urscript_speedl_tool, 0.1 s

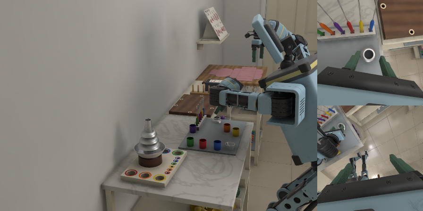R 591 480 2138, 0 100 -1, 58 1 81, 110. L 348 791 2070, -40 86 32, 64 1 77, 57. Base. Camera 1676, -1 34 94, 100 4 0

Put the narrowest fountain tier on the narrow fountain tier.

speedl(in_tool([0.000, 0.000, 0.000, 0.00, 0.00, 0.00]), a=5) # right
rq_move(0) # right
speedl(in_tool([0.003, -0.002, 0.131, 0.00, 0.00, 0.00]), a=5) # left
rq_move(123) # left
set_base([0.000, 0.000, 0.00])
